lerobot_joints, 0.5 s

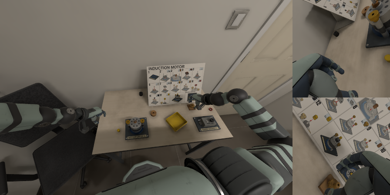R joints 152 107 37 115 66 20 -81, 414 -441 91, 0 -1 -100, 100 -3 0, 42, tips 12 12 104, 20 66 106, 5 67 106, -8 34 56. L joints 139 24 6 121 -11 1 -61, 463 163 111, 0 1 -100, -67 74 1, 26, tips 13 -13 104, 13 -66 105, 5 -36 62, -8 -34 55. Torso joints 719. Base. Head -16 51. Camera 127 -22 647, 61 -18 -78, -28 -96 0
{"right_j1.pos": 152.4, "right_j2.pos": 107.1, "right_j3.pos": 36.7, "right_j4.pos": 115.3, "right_j5.pos": 66.4, "right_j6.pos": 19.8, "right_j7.pos": -81.2, "right_grip.pos": 52, "right_thumb_x.pos": 12.4, "right_thumb_y.pos": 12.0, "right_thumb_z.pos": 104.5, "right_index_x.pos": 19.7, "right_index_y.pos": 66.3, "right_index_z.pos": 105.6, "right_middle_x.pos": 5.4, "right_middle_y.pos": 66.9, "right_middle_z.pos": 105.6, "right_ring_x.pos": -8.2, "right_ring_y.pos": 33.9, "right_ring_z.pos": 55.5, "left_j1.pos": 138.8, "left_j2.pos": 23.6, "left_j3.pos": 5.6, "left_j4.pos": 120.6, "left_j5.pos": -10.7, "left_j6.pos": 0.9, "left_j7.pos": -61.4, "left_grip.pos": 32, "left_thumb_x.pos": 12.5, "left_thumb_y.pos": -12.5, "left_thumb_z.pos": 104.5, "left_index_x.pos": 12.7, "left_index_y.pos": -65.7, "left_index_z.pos": 105.1, "left_middle_x.pos": 5.3, "left_middle_y.pos": -36.2, "left_middle_z.pos": 61.9, "left_ring_x.pos": -8.2, "left_ring_y.pos": -33.9, "left_ring_z.pos": 55.1, "t1.pos": 718.9, "forward.pos": 0.0, "left.pos": 0.0, "turn_left.pos": 0.0, "pan.pos": -16.2, "tilt.pos": 50.7}

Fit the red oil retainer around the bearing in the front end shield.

{"right_j1.pos": 143.4, "right_j2.pos": 110.2, "right_j3.pos": 48.9, "right_j4.pos": 90.8, "right_j5.pos": 64.6, "right_j6.pos": 6.3, "right_j7.pos": -108.1, "right_grip.pos": 52, "right_thumb_x.pos": 12.6, "right_thumb_y.pos": 12.2, "right_thumb_z.pos": 104.8, "right_index_x.pos": 19.7, "right_index_y.pos": 65.8, "right_index_z.pos": 105.6, "right_middle_x.pos": 5.4, "right_middle_y.pos": 66.9, "right_middle_z.pos": 105.6, "right_ring_x.pos": -8.3, "right_ring_y.pos": 33.8, "right_ring_z.pos": 55.4, "left_j1.pos": 138.9, "left_j2.pos": 23.6, "left_j3.pos": 5.6, "left_j4.pos": 120.5, "left_j5.pos": -10.7, "left_j6.pos": 0.9, "left_j7.pos": -61.4, "left_grip.pos": 32, "left_thumb_x.pos": 13.0, "left_thumb_y.pos": -12.7, "left_thumb_z.pos": 104.5, "left_index_x.pos": 12.6, "left_index_y.pos": -65.7, "left_index_z.pos": 105.2, "left_middle_x.pos": 5.3, "left_middle_y.pos": -36.2, "left_middle_z.pos": 62.0, "left_ring_x.pos": -8.2, "left_ring_y.pos": -33.8, "left_ring_z.pos": 54.9, "t1.pos": 718.1, "forward.pos": 0.0, "left.pos": 0.0, "turn_left.pos": 0.0, "pan.pos": -16.1, "tilt.pos": 50.7}
